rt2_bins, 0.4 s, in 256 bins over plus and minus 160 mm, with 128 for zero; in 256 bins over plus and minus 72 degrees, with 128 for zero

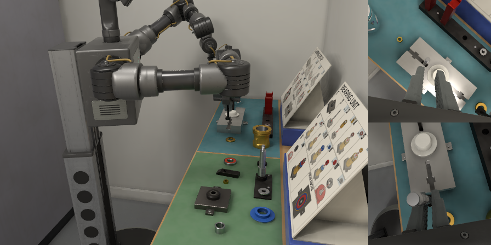R 504 86 131, 15 51 -85, 96 -29 0, 9. L 535 268 203, 46 10 -88, 21 -98 0, 19. Base. Camera 260 -1233 608, 3 93 -37, 100 -5 -4

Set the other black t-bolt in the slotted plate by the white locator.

0 127 127 116 128 128 128 255 128 128 128 128 128 128 212 128 128 128
